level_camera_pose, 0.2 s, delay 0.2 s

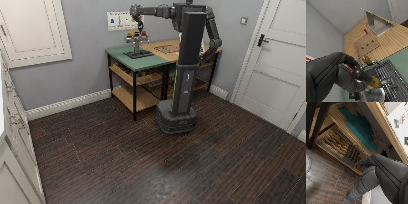R 600 855 2060, 20 98 -2, -39 10 91, 81, tips 13 -10 103, 18 89 104, 3 90 105, -11 90 102, -24 88 86. L -132 434 2278, -1 100 -1, -66 -1 -75, 38, tips 13 -14 105, 20 -64 105, 5 -64 105, -8 -34 54, -18 -33 49. Base. Camera 1515, 3 55 84, 100 -5 0
R650714765520598498461510591081t500500500i500500500m500500500r500500500l500500500 L467609820499600499434499425038t500500500i500500500m500500500r500500500l500500500 B500500500

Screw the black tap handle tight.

L467608819500600499515499401037m501500500r500501501l500500501
